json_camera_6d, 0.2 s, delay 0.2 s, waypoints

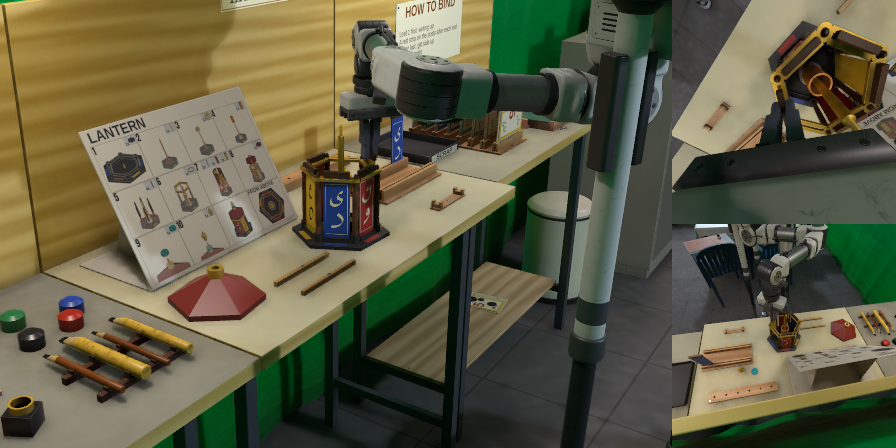R 66 -144 1702, 0 93 38, -92 14 -36, 7. Base. Camera 677, 0 -93 -38
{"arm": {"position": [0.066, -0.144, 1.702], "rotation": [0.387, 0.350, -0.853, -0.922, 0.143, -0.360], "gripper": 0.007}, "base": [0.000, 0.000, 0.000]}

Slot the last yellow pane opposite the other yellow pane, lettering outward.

{"arm": {"position": [0.066, -0.133, 1.707], "rotation": [0.379, 0.351, -0.856, -0.925, 0.141, -0.352], "gripper": 0.020}, "base": [0.000, 0.000, 0.000]}
